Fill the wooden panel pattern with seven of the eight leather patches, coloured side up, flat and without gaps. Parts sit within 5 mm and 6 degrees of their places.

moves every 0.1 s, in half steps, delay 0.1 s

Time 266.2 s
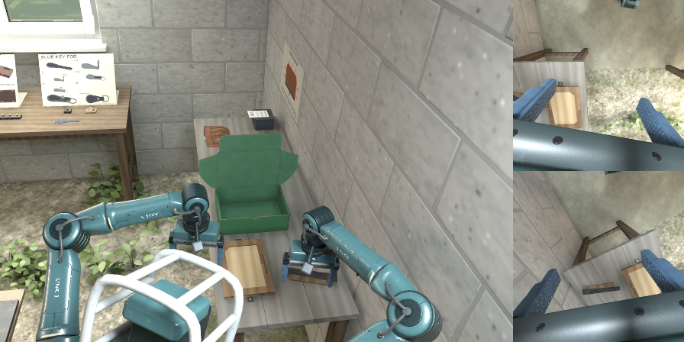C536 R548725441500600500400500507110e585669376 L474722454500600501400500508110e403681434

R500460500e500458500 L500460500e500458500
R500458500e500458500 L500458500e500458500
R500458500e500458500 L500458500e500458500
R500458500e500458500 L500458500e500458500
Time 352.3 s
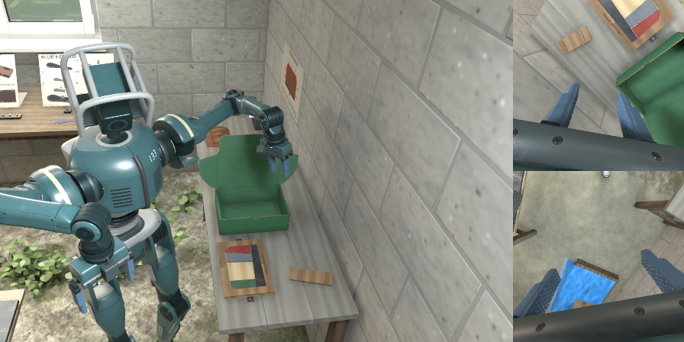C536 R429704411500600500566500575110e355647420 L538723560522598495431519570051e495694626

L520476507500480497500
hold
hold
L500500500500500500500
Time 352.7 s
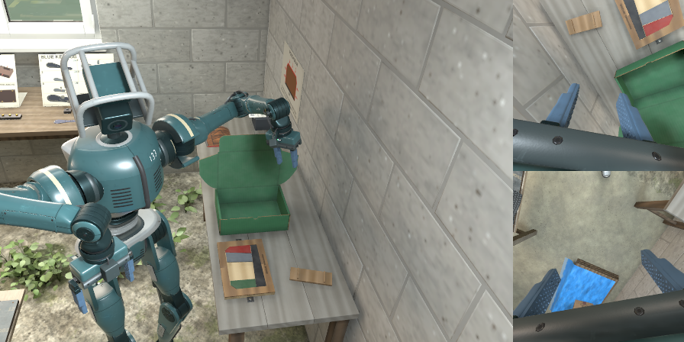C536 R429704411500600500566500575110e355647420 L543716562524597499420520556051e499694623

B499501500
B497504503
B492509508
L500502503 B486516514
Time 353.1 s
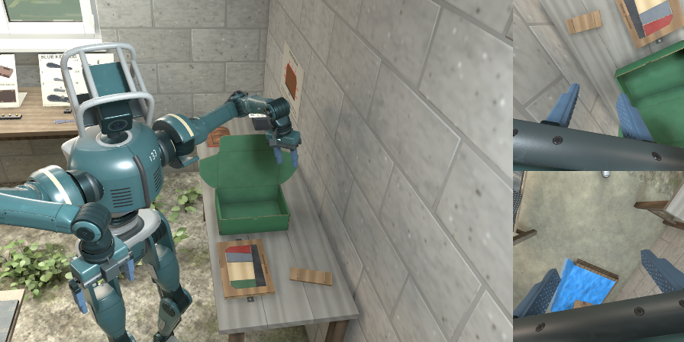C536 R429704412500600500566500575110e355647421 L543716563524597499419520556051e499694624

B480522518
B476527522
B473531526
B470534529
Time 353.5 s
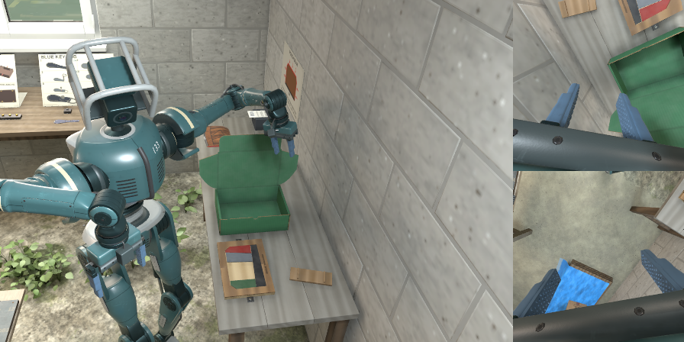C536 R435704425500600500562500578110e360647430 L541716581524597500417520552051e494694640

B469535529
B470534528
B471532527
B474529525
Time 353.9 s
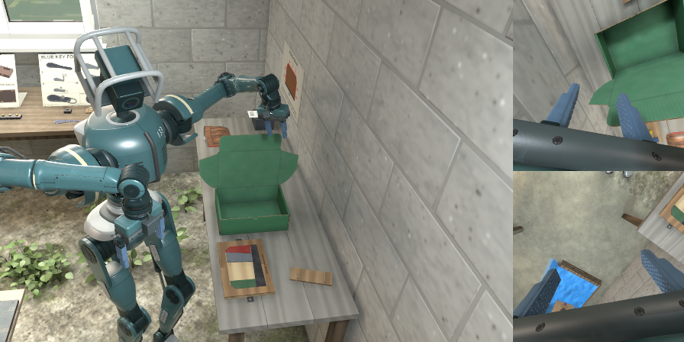C536 R443704447500600500555500583110e368647446 L536716612524597502413521544051e484694667

B479524520
B484519516
B489512510
B495506505
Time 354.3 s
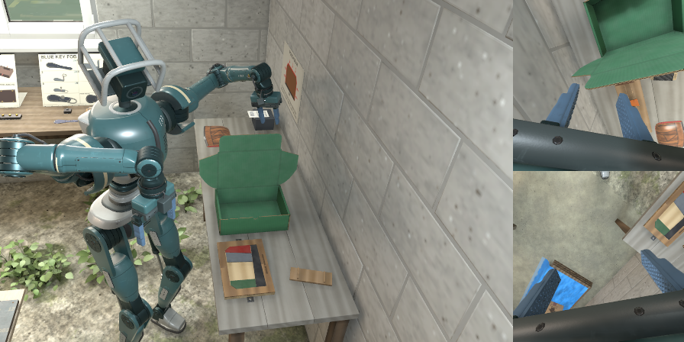C536 R448704464500600499550501587110e373647458 L530716635524597504410521539051e475694686

B498503503
B497507505
B493513510
B488520515
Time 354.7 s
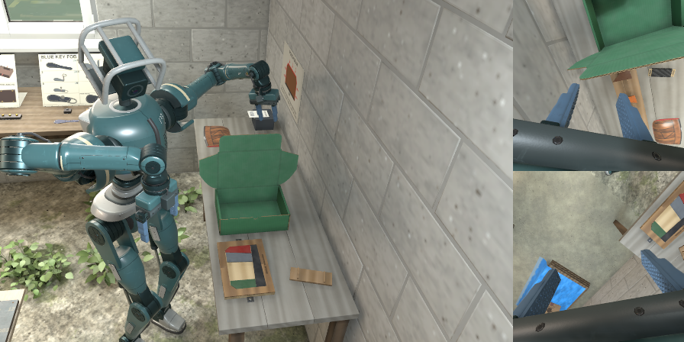C536 R449705467500600500549500587110e375647461 L529716639524597504410520538051e473694690

B485526519
B483530522
B481533524
B479536526
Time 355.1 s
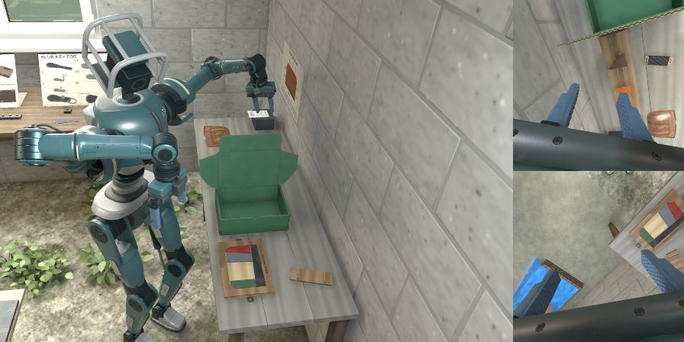C536 R455704482500600500544500590110e381647471 L525716657524597506408521533051e467694705

B479536527
B479535527
B480534526
B483531523
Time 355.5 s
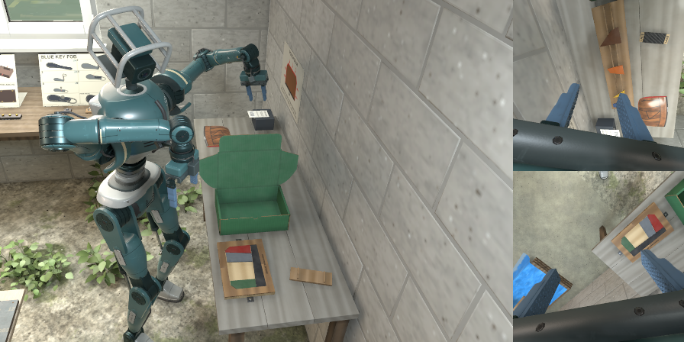C536 R462704504500600500537500593110e388647488 L518716685523597507405521525051e456694728

B485528520
B487522517
B490517513
B494511508
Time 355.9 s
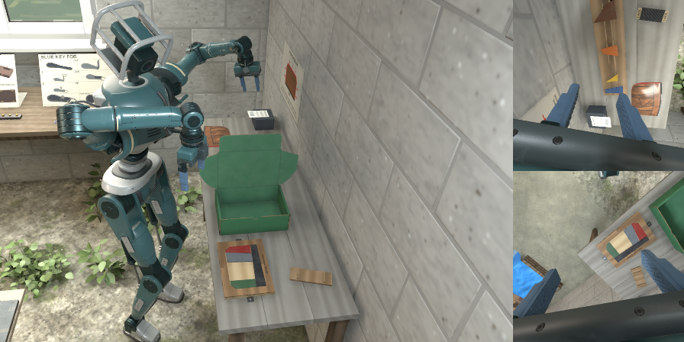C536 R466704522500600499531501595110e394647501 L511717705523597508404521520051e446694744

B497505503
hold
hold
hold
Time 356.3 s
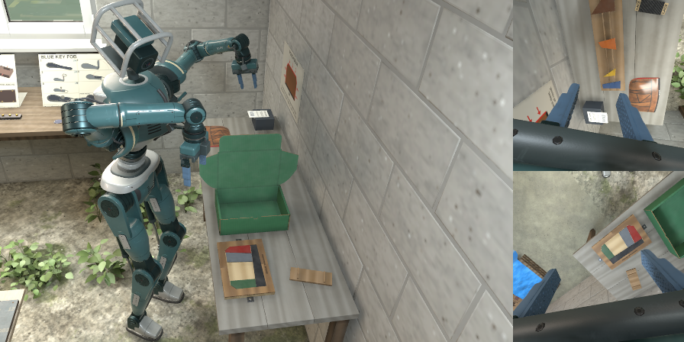C536 R466704526500600500530501596110e395647504 L509716710522597509404521518051e443694749

hold
hold
L501520518499484502500
L501542541498468503500
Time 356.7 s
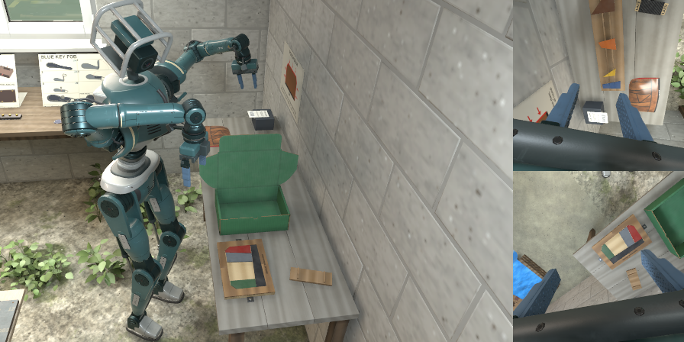C536 R466704526500600500530500596110e395647504 L509716710522597509404520518051e444694748

L502566564498450506500
L503580575496440505500
L505588582495434506500
L504588584494432505500
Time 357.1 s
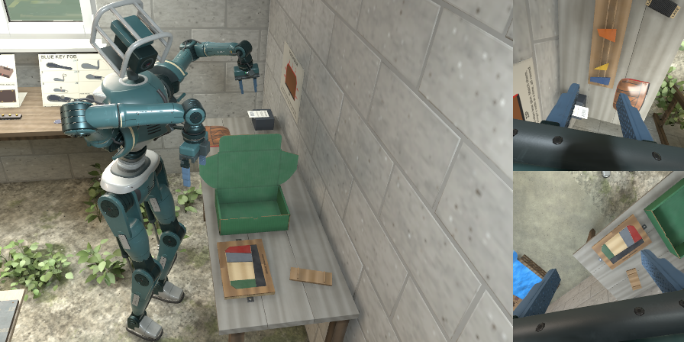C536 R466704526500600500530500596110e395647504 L509729722515598513402517486051e437693750

L504588584494432505500
L505588582493432502500
L505590576494432501500
L504594571494432501500
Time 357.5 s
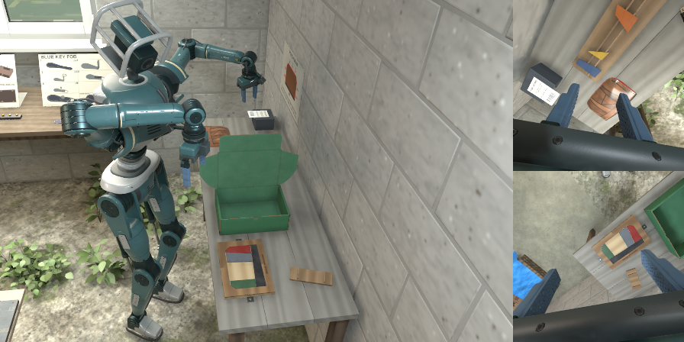C536 R466704526500600500530500596110e395647504 L511748739505599513421512440051e435692750

L504598564493432500500
L506602555493432500500
L505606546493432500500
L504612541492432497500
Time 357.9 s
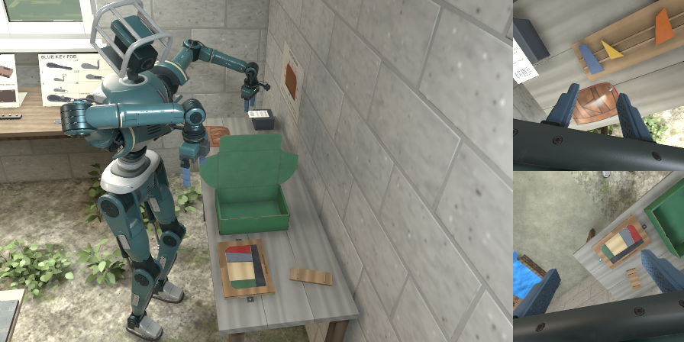C536 R466704526500600500530500596110e395647504 L512768753499600508460507409051e440693749

L503614535494432495500
L503614532495434494500
L503606525496446495500
L503594520498462496500
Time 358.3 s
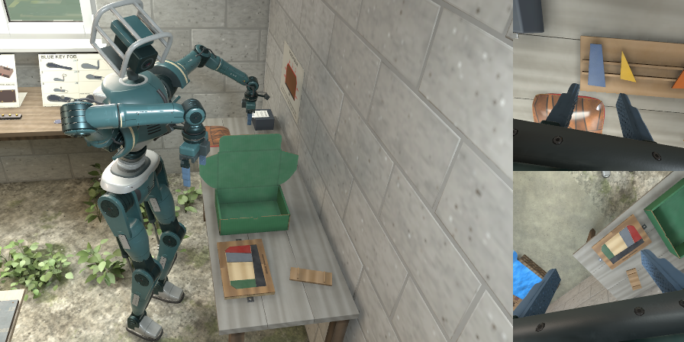C536 R466704526500600500530500596110e394647504 L513792761498600502508502400051e451699746

L501572508500482497500
L500552503e529526485
L500526500500500500500e518508489
Le508502496
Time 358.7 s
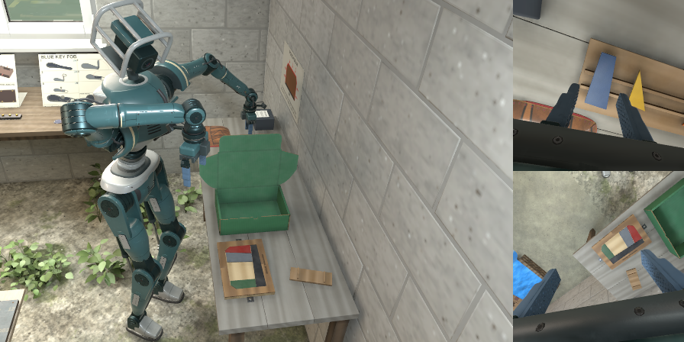C536 R466704526500600500530500596110e395647504 L513809763500600500526500403051e459706742

L500500500
hold
hold
hold
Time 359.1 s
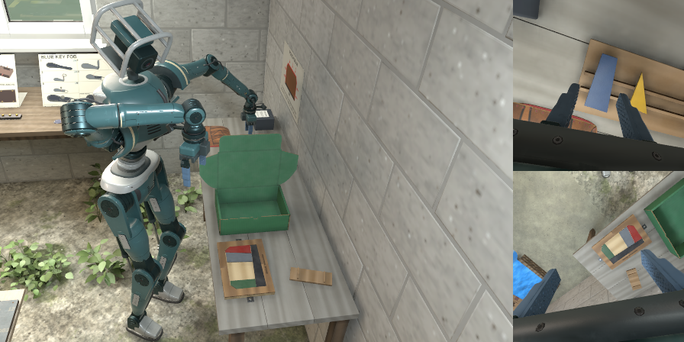C536 R466704526500600500530500596110e395647504 L513810763500600500526500403051e460707742

hold
L500500497
hold
L501500498
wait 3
